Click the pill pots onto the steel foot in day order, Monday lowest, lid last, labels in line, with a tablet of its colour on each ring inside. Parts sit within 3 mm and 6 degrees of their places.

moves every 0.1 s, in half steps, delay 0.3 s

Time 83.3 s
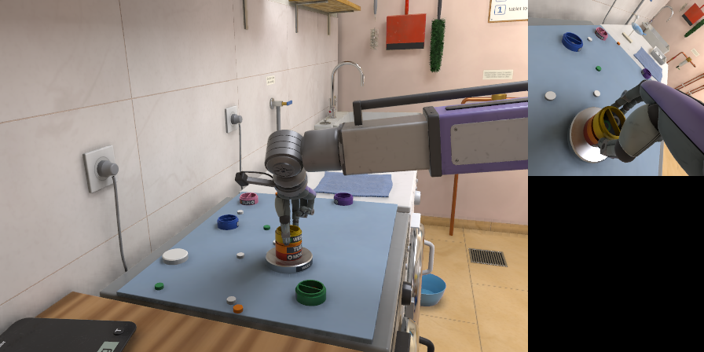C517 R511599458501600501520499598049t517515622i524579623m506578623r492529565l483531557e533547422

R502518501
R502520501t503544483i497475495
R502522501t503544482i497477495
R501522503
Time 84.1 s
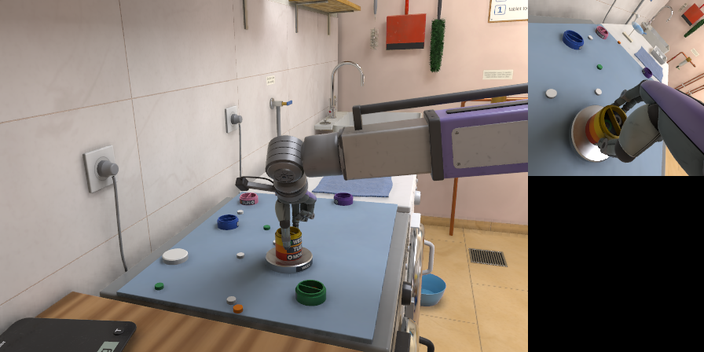C517 R512601457501600502520498598048t516515622i525578623m506577622r492529564l483531557e533549422

R501514503
R501508503
R501502503
R501496503
R501492503
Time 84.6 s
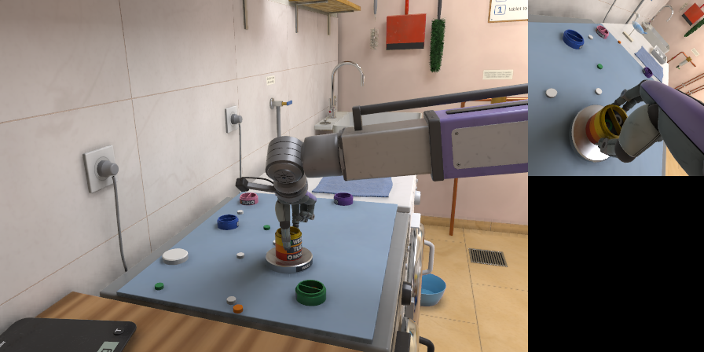C517 R512602457501600502520498598048t516515622i526578623m506577623r492529564l483531557e533549422

R501490503
hold
hold
hold
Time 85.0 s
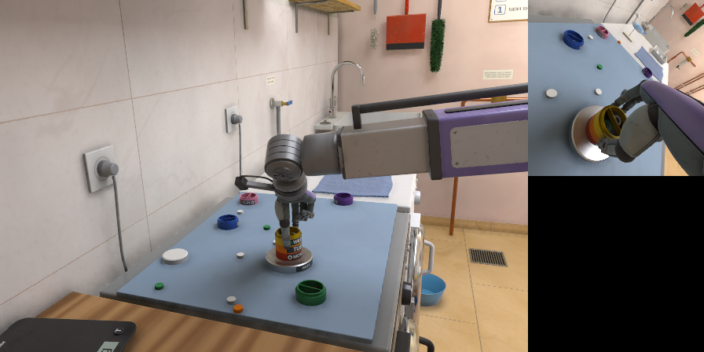C517 R511601457501600501520499598048t516515622i526578623m506578623r492529564l483531557e533548422

R503498499
hold
hold
hold
Rt505543483i496476496
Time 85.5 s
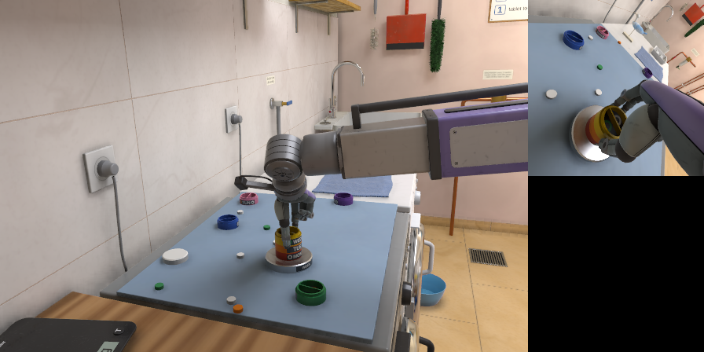C517 R511601457501600501520498598048t515515622i526578623m506578623r492529564l483531557e533548422

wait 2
R502498501
Rt505542484i496477496m499477492
Rt502521495i498489499m500488497r500500499
Rt500499500i500501500m501500500r500500501l501500500
Rm501501500r499500500l499500500
Rr500500499l499500500
Rt500500499i500501500m500501500r500500499l500500501
Rt500499500i500501500l501500500
